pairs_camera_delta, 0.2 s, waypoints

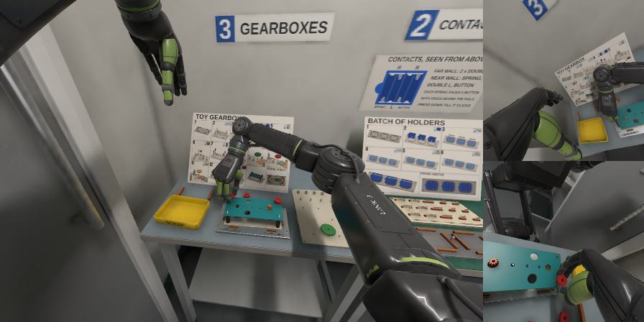R -34 113 580, 2 87 49, -58 41 -70, 17, tips 16 31 124, 24 62 125, 7 64 125, -10 43 56, -22 42 51. L -139 -142 367, 0 87 49, 10 49 -87, 96, tips 15 12 123, 21 -106 124, 4 -106 125, -13 -107 122, -28 -104 102. Base. Camera 447, 0 -87 -50

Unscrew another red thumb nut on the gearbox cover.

R: position x=-2 y=+1 z=+0 rotation rx=-0.3 ry=-3.5 rz=-2.0 grip=-15 thumb thumb_x=-1 thumb_y=+17 thumb_z=-6 index index_x=-1 index_y=-7 index_z=-2 middle middle_x=+0 middle_y=-7 middle_z=-2 ring ring_x=+0 ring_y=+0 ring_z=+0 little little_x=+0 little_y=+0 little_z=+0 | L: position x=-1 y=+0 z=+0 rotation rx=+0.0 ry=+0.0 rz=-0.1 | base forward=+0 left=+0 turn_left=+0.0
